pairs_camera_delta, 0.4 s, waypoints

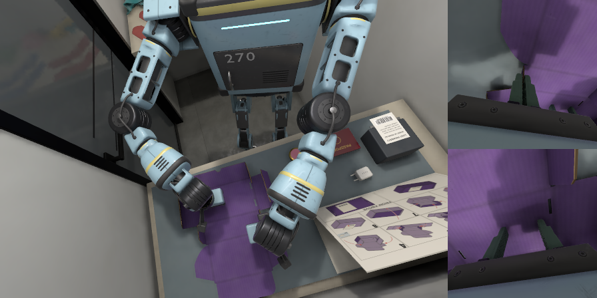R -37 205 774, 19 38 90, -96 27 9, 58. L 131 254 688, 9 26 96, -97 24 2, 3. Base. Camera 798, -19 -38 -91

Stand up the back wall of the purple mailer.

R: position x=+1 y=+4 z=+15 rotation rx=+0.3 ry=-0.2 rz=-1.2 grip=+1 | L: position x=-3 y=-2 z=-3 rotation rx=-1.4 ry=+0.4 rz=+0.1 grip=+1 | base forward=+0 left=+0 turn_left=+0.0
